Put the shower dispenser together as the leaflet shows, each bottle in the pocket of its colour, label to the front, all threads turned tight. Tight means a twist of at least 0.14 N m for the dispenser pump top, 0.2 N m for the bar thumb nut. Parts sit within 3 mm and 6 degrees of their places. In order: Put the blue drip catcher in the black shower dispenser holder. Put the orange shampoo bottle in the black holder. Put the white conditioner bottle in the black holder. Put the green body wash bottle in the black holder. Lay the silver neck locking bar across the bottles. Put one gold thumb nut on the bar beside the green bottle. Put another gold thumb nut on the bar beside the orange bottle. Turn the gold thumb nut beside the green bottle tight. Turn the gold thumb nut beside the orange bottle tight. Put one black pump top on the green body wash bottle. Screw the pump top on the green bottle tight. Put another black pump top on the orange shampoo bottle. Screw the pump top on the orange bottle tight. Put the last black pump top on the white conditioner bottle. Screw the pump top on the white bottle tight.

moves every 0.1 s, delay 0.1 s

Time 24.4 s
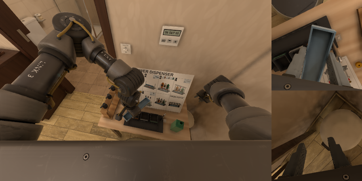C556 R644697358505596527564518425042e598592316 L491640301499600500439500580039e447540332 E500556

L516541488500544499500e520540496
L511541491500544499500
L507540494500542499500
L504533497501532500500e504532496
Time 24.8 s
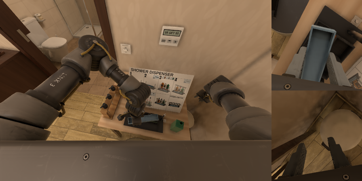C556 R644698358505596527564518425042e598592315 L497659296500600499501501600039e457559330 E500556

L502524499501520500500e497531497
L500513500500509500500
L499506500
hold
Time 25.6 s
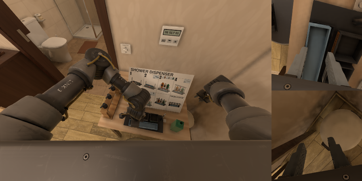C556 R644697358505596527564518425042e597592316 L498665296500600500519500598036e456567329 E500556

L498506497500497500500
L498510497
L499511498500498500500
L500509499
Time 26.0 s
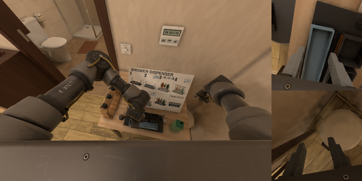C556 R644697358505596527564518425042e598592316 L497669295500600500516500599046e456570328 E500556

L500505500
hold
hold
L500500500500500500490
hold
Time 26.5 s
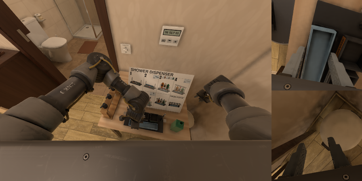C556 R644697358505596527564518425042e598592316 L497670295500600500515500599046e456571328 E500556

hold
hold
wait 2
L500497500501501499500
L500494500502501499500
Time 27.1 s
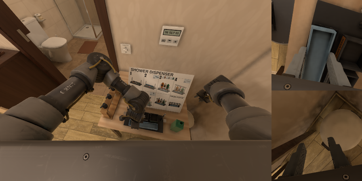C556 R644697358505596527564518425042e598592316 L497670295500600500516500599040e456571328 E500556

L501494502505502498500
L502496503506503497500
L501498502505503498500
L500499501
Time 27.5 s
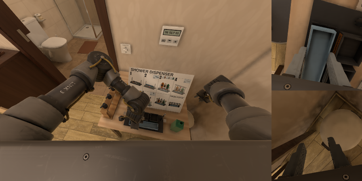C556 R644697358505596527564518425042e598592316 L498668295503600506519493598040e457570328 E500556

hold
hold
L500501501
L500502501501501500500
L500503501
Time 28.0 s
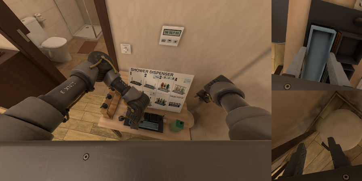C556 R644697358505596527564518425042e598592316 L498668296503600507519493598040e458570328 E500556

L500504500
L500505500
L500505500e495511499
L500505500e493515498
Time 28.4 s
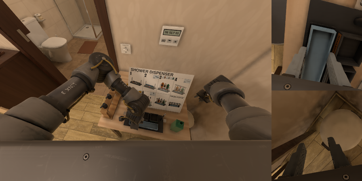C556 R644697358505596527564518425042e597592316 L498670296503600508520492598040e457572328 E500556

L500504500e493514498
hold
L500501500
L500500500501500500500
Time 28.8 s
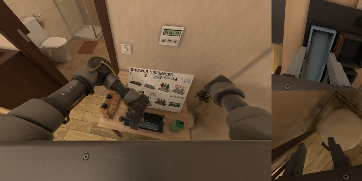C556 R644697358505596527564518425042e598592316 L498671296503600508520492598040e455575327 E500556

hold
hold
hold
L500501500500500500510
L500501500500500500503
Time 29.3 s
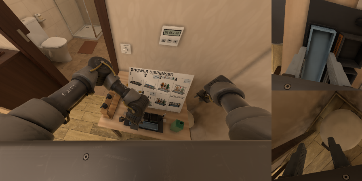C556 R644697358505596527564518425042e598592316 L498671296503600508520491598040e456575327 E500556

hold
hold
hold
hold
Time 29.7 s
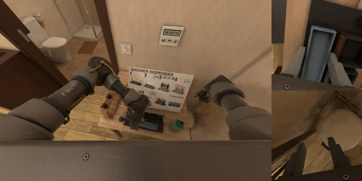C556 R644697358505596527564518425042e598592316 L498671296503600508520492598043e456575327 E500556

hold
hold
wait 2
R502499502501500499500
R508497506503498497500
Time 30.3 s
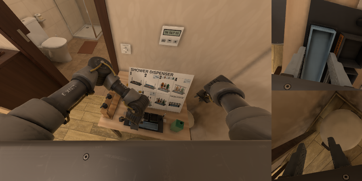C556 R644697358505596528564518425042e598592316 L498671296503600508520492598043e456575327 E500556

R516494511506496494500e499504498
R522490517509493492500e499508496
R524485526512490490500e497510496
R521480533515486489500e496511496
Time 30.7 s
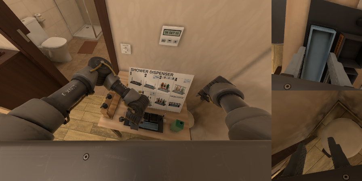C556 R650695362510593535569518430042e597594315 L498671296503600508520492598043e456576327 E500556

R512476539516481490500e495512496
R499474542516475492500e494513494
R483475540515469494500e494514493
R481480525510466494500e500514490
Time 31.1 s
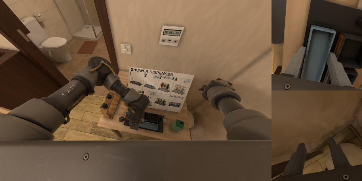C556 R654685378509582557588521457042e596599312 L498671296503600508520492598043e456575327 E500556

R490489503502465492500e510513486
R499497484496465491500e518512482
R500504472492466493500e520511481
R496509467490468495500e518509482
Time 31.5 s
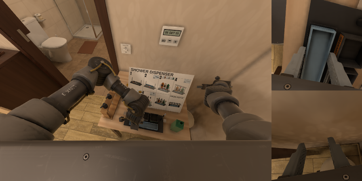C556 R650681380491580559599513497042e599603308 L498671296503600508520492598043e456576327 E500556

R494511464488472497500e516508484
R494511464488476498500
R495511466489481499500
R497509473491486500500
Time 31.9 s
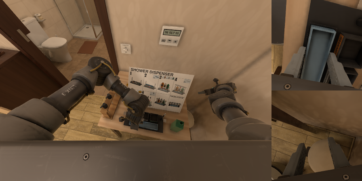C556 R648685366476589540594511534042e605606302 L498671296503600508520492598043e456575327 E500556

R497506483494491501500
R499502491
R500500497499499500500
hold
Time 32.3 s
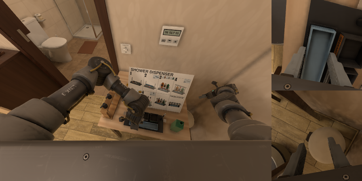C556 R647687358470591528588515545042e608606300 L498671296503600508520492598043e456575327 E500556

hold
R500500501
R502499502500498499500
R505496504501494496500
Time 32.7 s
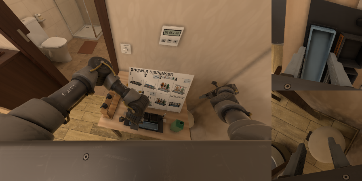C556 R648687358471592527588514546042e608606300 L498671296503600508520492598043e456575327 E500556

R510493506502490492500
R515489509503485489500e504499498
R518486512504479486500e507496498
R519483514504474483500e509494498
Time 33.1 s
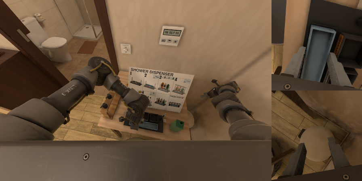C556 R652684361477594526581503559042e609605300 L498671296503600508520492598043e456575327 E500556

R518481516504469481500e509493499
R515479516503464480500e510493498
R512479516502460479500e511492498
R506481514500458479500e510492499
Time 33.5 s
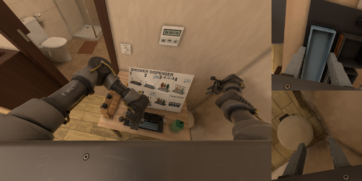C556 R658676367491597523546484587042e612603299 L498671296503600508520492598043e456575327 E500556

R501486510497460481500e509491500
R496491506494464483500e507491501
R494495501491468484500e506491502
R493499495489469485500e505491502
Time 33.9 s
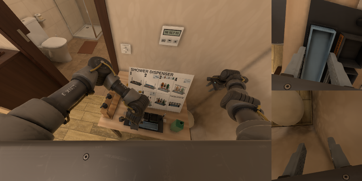C556 R658671370508599515486486598042e616599299 L498671296503600508520492598043e456575327 E500556

R494502489488470487500e505492502
R495505484486471489500e505493501
R497507479485473490500e505493501
R499509474484475492500e504494501
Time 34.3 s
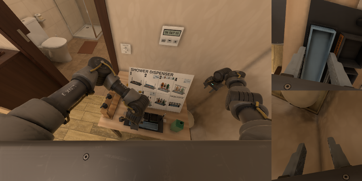C556 R656673365521598503448509585042e618596300 L498671296503600508520492598043e456575327 E500556

R502508471484478493500e504494501
R503507470484481494500e503495501
R504505471485484495500e502496501
R505504473486487496500e502496501
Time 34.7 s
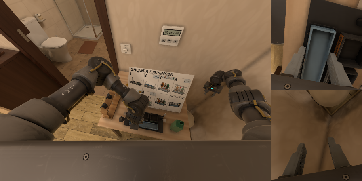C556 R657675355530595491430528566042e619595299 L498671296503600508520492598043e456575327 E500556

R505503476488490497500e501497501
R505502481491493498500e501498501
R504500487494495498500
R502500493496497499500
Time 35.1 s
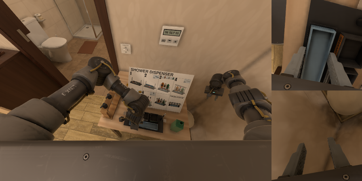C556 R659676346536592482424540551042e620594299 L498671296503600508520492598043e456575327 E500556

hold
hold
hold
hold
R500500502
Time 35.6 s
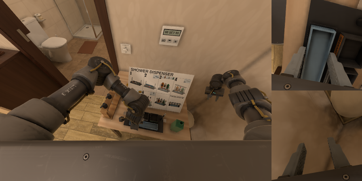C556 R659676345537591480423542549042e620594299 L498671296503600508520492598043e456575327 E500556

R498499506502499501500
R496497511503497501500e500495503
R495495517504494502500e500492505
R493494523505492502500e499489508
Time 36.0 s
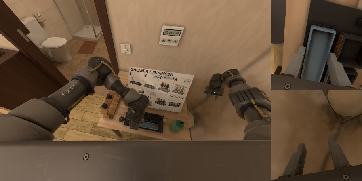C556 R658675349536592484421539547042e620592300 L498671296503600508520492598043e456575327 E500556

R490493527506491503500e499489508
R487491530506489504500e499486509
R485489530506488506500e499484510
R484488528506487507500e500483510
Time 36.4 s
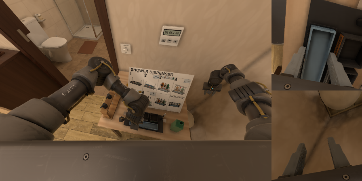C556 R654673358533594495414533540042e620589303 L498671296503600508520492598043e456575327 E500556

R483488526505486507500e501481509
R483488521503486507500e500481509
R484488516502487508500e501480508
R486487511501487509500e503479507
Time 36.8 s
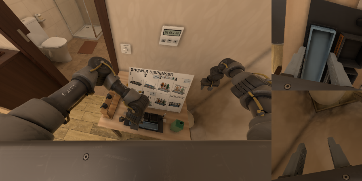C556 R648668367524597506406522525042e620582307 L498671296503600508520492598043e456575327 E500556

R488487505499488509500e502479506
R490487499497490509500e501480505
R492488495496492508500e501481505
R495489492496493507500e503484503
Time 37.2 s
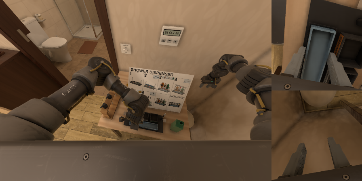C556 R643663368510599507401510508042e621572310 L498671296503600508520492598043e456575327 E500556

R497490491496495507500e502485502
R499491490496496506500e502487502
R500492491496497505500e500488502
R500493492497498503500
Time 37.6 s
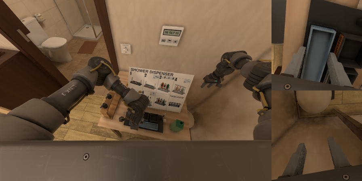C556 R642659365502600502400502502042e622567310 L498671296503600508520492598043e456575327 E500556

R500495495498499502500
R500498497
hold
hold
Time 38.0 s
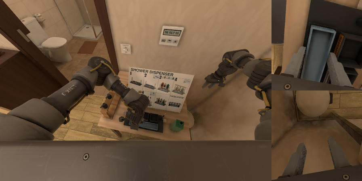C556 R642658363500600500400500501042e622565310 L498671296503600508520492598043e456575327 E500556

R493494501 L500494501
R484487503 L500485501
R469476506 L499468501
R458469508e504477501 L496455502500500500500
R449466510e498471505 L489446504e499441510
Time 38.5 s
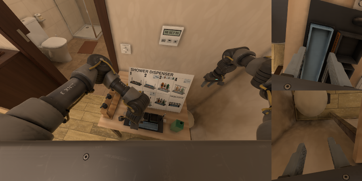C556 R634652365500600500400500501042e625559309 L498663296503600508520491598043e456567329 E500556

R446469510e491469510 L481447506499500500500e490437510
R442474511e485473514 L472450510498500501500
R442479511e480479516 L465456512
R441485511e476484518 L458463516
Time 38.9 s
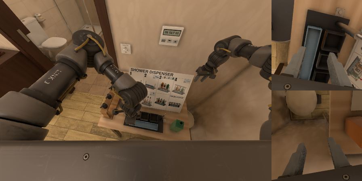C556 R613640369500600501400500501042e620549313 L490643299503600507520493598043e447545333 E500556

R442490511e472490518 L452469518499500501500
R452496509 L449475519498500501500
R467500506 L448480518
R483499504 L448481520498500501500
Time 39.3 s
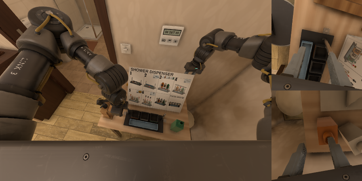C556 R595636373501600500400501501042e612545319 L474632305502600506520494598043e429535333 E500556

L447485519
L447488520498500501500e431490478
L445491520e432493473
L446495520499500501500e437496471
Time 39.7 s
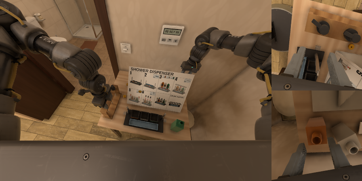C556 R590637374500600500400500501042e610546320 L451625314502600503520497598043e394530324 E500556

L448498519499500501500
L458499516498500501500
L472500511
L486501505
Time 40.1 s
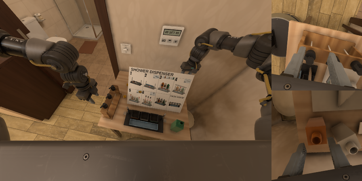C556 R591637374500600500400500501042e610546320 L434625320501600501520498598043e379531315 E500556

hold
hold
hold
hold
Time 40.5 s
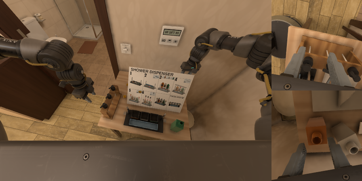C556 R590637374500600500400500501042e610546320 L430625321501600501520499598043e375532313 E500556

R500506500
R500513500
R500520500
R500522500
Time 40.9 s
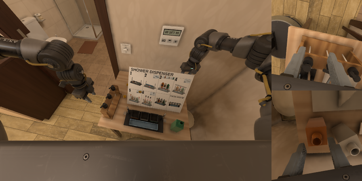C556 R591640374500600500400500501042e609549321 L430625322501600501520499598043e375532313 E500556

R500518500
R500510500
R499504500
hold
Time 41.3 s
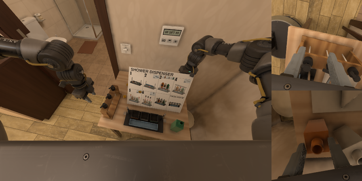C556 R591646374500600500400500501042e608552321 L430625321501600501520499598043e375532313 E500556

hold
R500500500500500500460
R500500500500500500460
R500500500500500500460
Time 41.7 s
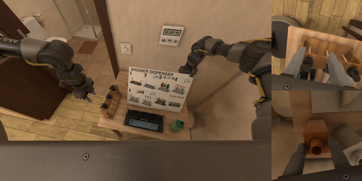C556 R590646374500600500400500501032e608552321 L430625321501600501520499598043e375532313 E500556

R500499500500500500468
hold
hold
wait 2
R500492500500499500500
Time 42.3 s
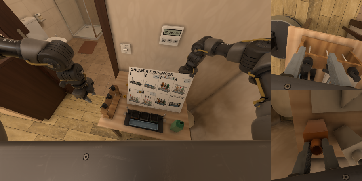C556 R590646374500600500400500501021e608552321 L430625321501600501520499598043e375532313 E500556

R500482499500498500500
R500465500500494500500
R500451499499490500500e504465496
R500441500499488500500e501455495
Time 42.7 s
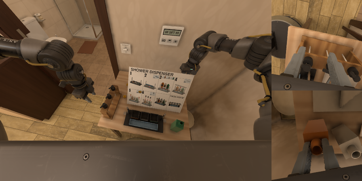C556 R590637374500600500400500496021e609548320 L430625321501600501520499598043e375532313 E500556

R500438499499487500500e498451494
R499438500500487500500e495452493
R500437500500486500500e493453492
R500438499500487500500e490454491
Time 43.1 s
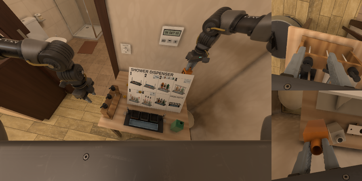C556 R591614374500600500402500478021e609530318 L430625321501600501520499598043e375532313 E500556

R498437498499487500500e487455490 L500499500
R493439495499487500500e484455489
R485442491500487500500e483455486
R475449483500487500500e487459484
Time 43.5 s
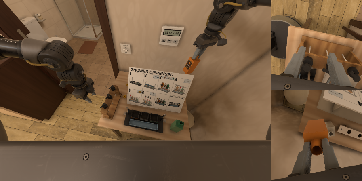C556 R589590373500600500408500461021e605513314 L430625322501600501520499598043e375532313 E500556

R465458476500486500500e488462482
R457472471500486500500e491470484
R452484468499487500500
R450495466499487500500
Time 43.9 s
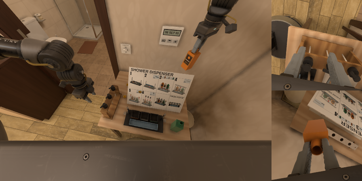C556 R575575363500600500417500445021e600497307 L430625322501600501520499598043e375532313 E500556

R449502466499487500500
R448509466500487501500
R448513466500487501500
R449518466500487501500e484501509
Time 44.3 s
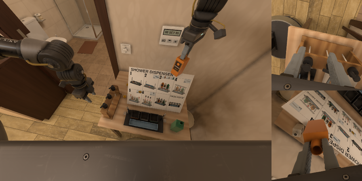C556 R553577349501600500429501429021e597494306 L430625322501600501520499598043e375532313 E500556

R451522468499487501500
R452526469499486501500
R453530470500486501500
R455533470500487501500e470518523
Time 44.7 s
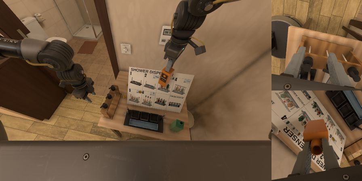C556 R534586336501600500444500417021e588496312 L430625322501600501520499598043e375532313 E500556

R456535471500487500500
R458537472500487500500
R459539473500487501500
R461541474499487501500
